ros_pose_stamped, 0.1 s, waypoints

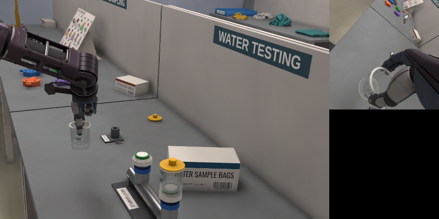R 204 -424 186, 0 -1 -100, 48 88 -1, 48, tips 13 7 104, 20 68 105, 5 69 105, -8 36 47, -18 35 43. Base. Camera -270 -1314 607, 61 71 -35, 77 -64 5
pose: {position: {x: 0.2040, y: -0.4244, z: 0.1858}, orientation: {x: -0.246, y: -0.969, z: 0.003, w: 0.001}}
gripper: {position: 0.0484}
thumb: {thumb_x: 0.0130, thumb_y: 0.0074, thumb_z: 0.1044}
index: {index_x: 0.0196, index_y: 0.0681, index_z: 0.1055}
middle: {middle_x: 0.0054, middle_y: 0.0686, middle_z: 0.1052}
ring: {ring_x: -0.0081, ring_y: 0.0357, ring_z: 0.0471}
little: {little_x: -0.0183, little_y: 0.0348, little_z: 0.0426}
base: {forward: 0.0000, left: 0.0000, turn_left: 0.000}

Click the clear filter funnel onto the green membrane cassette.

pose: {position: {x: 0.2377, y: -0.4663, z: 0.2038}, orientation: {x: -0.463, y: -0.886, z: 0.002, w: 0.002}}
gripper: {position: 0.0338}
thumb: {thumb_x: 0.0128, thumb_y: 0.0173, thumb_z: 0.1045}
index: {index_x: 0.0191, index_y: 0.0628, index_z: 0.1054}
middle: {middle_x: 0.0054, middle_y: 0.0636, middle_z: 0.1044}
ring: {ring_x: -0.0082, ring_y: 0.0360, ring_z: 0.0468}
little: {little_x: -0.0178, little_y: 0.0339, little_z: 0.0433}
base: {forward: -0.0002, left: -0.0003, turn_left: 0.000}
